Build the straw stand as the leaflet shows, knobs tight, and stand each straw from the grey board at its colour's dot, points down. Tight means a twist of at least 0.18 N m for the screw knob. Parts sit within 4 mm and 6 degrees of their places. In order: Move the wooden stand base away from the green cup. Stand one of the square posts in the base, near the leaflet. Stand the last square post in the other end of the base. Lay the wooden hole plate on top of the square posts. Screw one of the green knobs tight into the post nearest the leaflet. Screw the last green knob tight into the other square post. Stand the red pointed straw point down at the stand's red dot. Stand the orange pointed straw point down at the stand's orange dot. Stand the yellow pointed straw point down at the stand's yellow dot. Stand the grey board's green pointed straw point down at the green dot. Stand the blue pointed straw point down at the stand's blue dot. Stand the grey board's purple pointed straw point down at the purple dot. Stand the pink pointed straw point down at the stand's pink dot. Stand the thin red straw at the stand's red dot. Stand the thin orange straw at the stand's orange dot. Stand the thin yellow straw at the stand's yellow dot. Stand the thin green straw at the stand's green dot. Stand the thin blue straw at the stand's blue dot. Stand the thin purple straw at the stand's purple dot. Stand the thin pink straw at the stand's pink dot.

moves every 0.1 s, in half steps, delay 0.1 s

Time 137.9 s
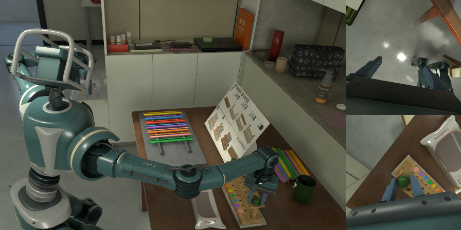C532 R587723467500600500405500531035e518671436 L392699639500600500566500425110e323653609

R501500501501396499500e499494499 Le500500500
R500500500500398500500
R500500500500398500500
R500500500500398500500
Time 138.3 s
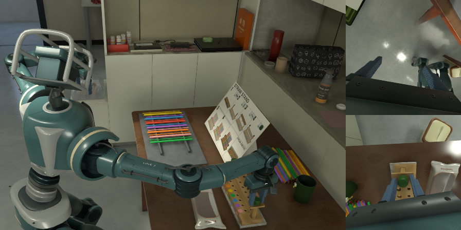C532 R587723467500600501411500454035e518670436 L392699639500600500566500425110e323653609

R500500500500398500500
R500500500499398499500
R500500500499402499500
R500500500500424500500
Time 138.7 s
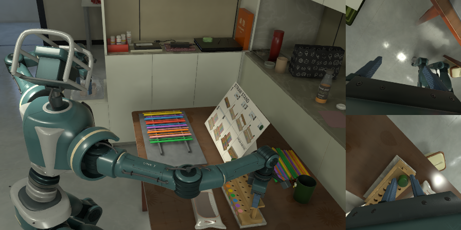C532 R587723467500600500468501405035e518670436 L392699639500600500566500425110e323653609

R500500500500450500500
R500500500500476500500
R500500500500492500500
hold
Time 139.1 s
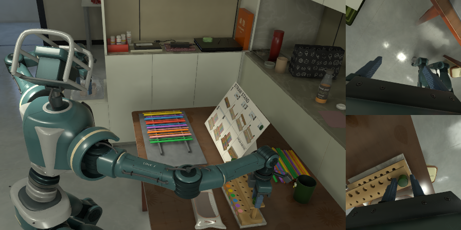C532 R587723467500600501500501400035e518670436 L392699639500600500566500425110e323653609

hold
R500500500500514500484
R500500500500532500500
R500500500500562500500
